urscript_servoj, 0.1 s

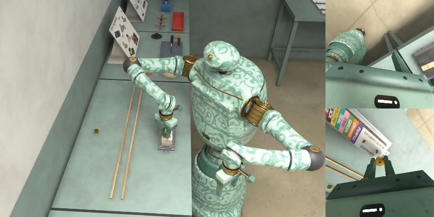R joints 112 28 -104 127 -115 93 -123, 367 -82 96, 0 0 -100, -22 98 0, 23. L joints 129 79 -110 123 136 -115 -9, 400 370 162, 0 0 -100, 100 0 0, 73. Torso joints 260. Base. Camera 1103 860 1251, -47 -62 -64, -80 60 1
servoj([1.9511, 0.4964, -1.8068, 2.2170, -2.0105, 1.6223, -2.1533]) # right
rq_move(201) # right
servoj([2.2559, 1.3789, -1.9278, 2.1385, 2.3763, -1.9991, -0.1617]) # left
rq_move(85) # left
set_torso([0.260])
set_base([0.000, 0.000, 0.0000])

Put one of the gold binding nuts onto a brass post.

servoj([1.9493, 0.5133, -1.8094, 2.2660, -2.0236, 1.6218, -2.1189]) # right
rq_move(255) # right
servoj([2.2555, 1.3791, -1.9278, 2.1380, 2.3758, -1.9987, -0.1626]) # left
set_base([0.000, 0.000, 0.0005])
